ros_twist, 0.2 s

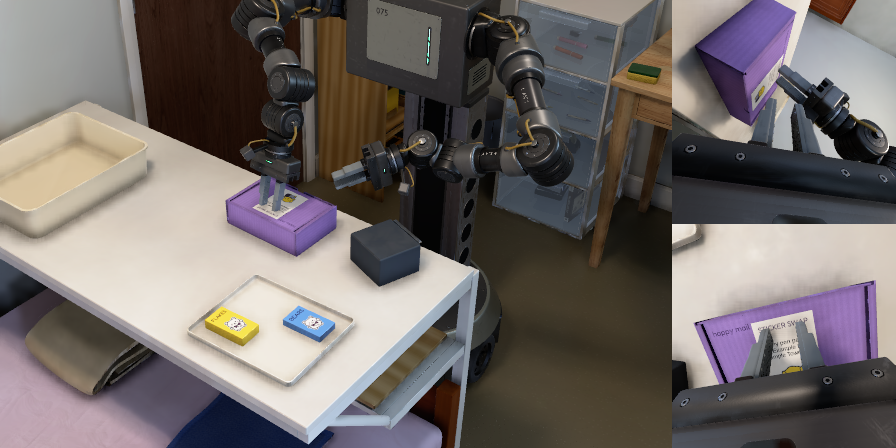R 640 -30 905, 25 -2 -97, -5 -100 0, 29. L 520 80 947, 74 -62 -26, 33 -1 95, 20. Base. Camera 2022 1154 2124, -66 -48 -58, -59 81 0

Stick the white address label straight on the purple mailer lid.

right_twist: {linear: {x: -0.097, y: 0.005, z: -0.026}, angular: {x: 0.00, y: 0.00, z: 0.00}}
right_gripper: {position: 0.029}
left_twist: {linear: {x: 0.034, y: 0.205, z: 0.096}, angular: {x: 0.00, y: 0.27, z: 0.01}}
left_gripper: {position: 0.053}
cmd_vel: {linear: {x: 0.000, y: 0.000}, angular: {z: 0.00}}
